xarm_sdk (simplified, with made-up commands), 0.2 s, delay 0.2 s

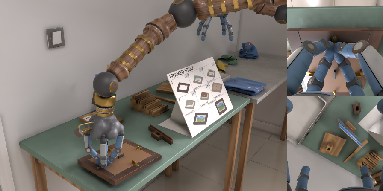R 717 -194 1131, 0 0 -100, 0 100 0, 195, tips 0 -110 179, 109 0 179, 0 109 179, -109 0 179. L 508 793 836, -1 10 -100, 65 76 7, 0, tips 0 10 178, 12 -1 179, 0 -9 178, -7 -2 177. Base. Camera -210 1306 1433, 66 -65 -37, -70 -71 0
right.set_servo_cartesian([716.9, -193.9, 1131.3, -179.9, -0.1, 180.0])
right.set_gripper_position(850)
right.move_thumb(0.0, -109.6, 178.9)
right.move_index(109.4, 0.0, 179.0)
right.move_middle(0.0, 109.4, 179.0)
right.move_ring(-109.4, 0.0, 179.0)
left.set_servo_cartesian([507.7, 792.6, 836.0, 176.1, -3.9, 139.6])
left.set_gripper_position(0)
left.move_thumb(0.0, 9.8, 177.8)
left.move_index(12.2, -1.4, 178.6)
left.move_middle(0.2, -9.0, 178.4)
left.move_ring(-7.4, -2.1, 177.0)
base.move(0.0, 0.0, 0.0)

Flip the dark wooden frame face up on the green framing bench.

right.set_servo_cartesian([716.9, -195.0, 1130.9, -180.0, -0.1, 180.0])
left.set_servo_cartesian([507.8, 797.4, 889.9, 165.7, -13.9, 140.9])
left.move_thumb(0.0, -17.2, 157.8)
left.move_index(-27.8, -0.4, 145.6)
left.move_middle(0.2, 31.0, 144.4)
left.move_ring(28.6, -0.1, 146.0)
base.move(-0.1, -0.1, 0.0)
